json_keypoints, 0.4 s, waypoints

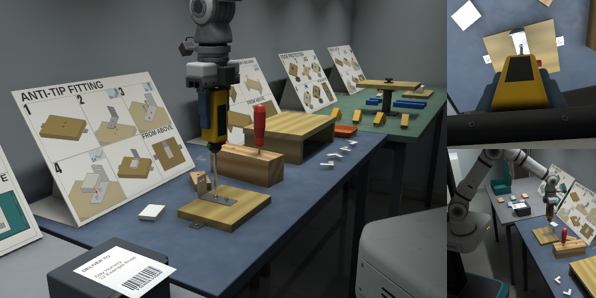R 563 250 995, 1 0 -100, 46 -89 0, 42. Base. Camera -232 525 1179, 90 -33 -28, -35 -94 -1
{"arm": {"points": [562.2, 250.0, 1115.5, 548.7, 277.5, 995.4, 577.2, 222.6, 995.6]}, "base": [0.0, 0.0, 0.000]}

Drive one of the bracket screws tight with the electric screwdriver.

{"arm": {"points": [561.7, 250.4, 1111.4, 550.3, 273.5, 991.4, 574.3, 227.3, 991.5]}, "base": [-1.3, 0.0, 0.001]}
